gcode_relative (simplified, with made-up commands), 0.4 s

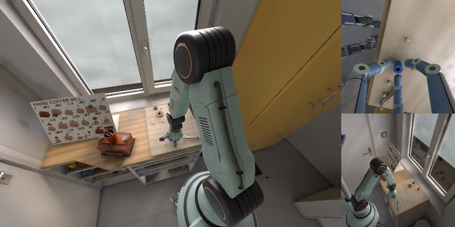R 330 -19 40, -1 0 -100, 90 -44 -1, 34, tips 0 -25 147, 21 12 146, -22 12 146. Base. Camera 37 173 733, 57 -31 -76, -48 -88 0

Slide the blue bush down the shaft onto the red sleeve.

G91 G1 X0.2 Y0.0 Z-0.7 A0.0 B0.0 C0.0 S22.8
M100 (thumb) 0.0 7.3 0.5
M100 (index) -4.3 -2.1 -0.1
M100 (middle) 4.3 -2.1 -0.1
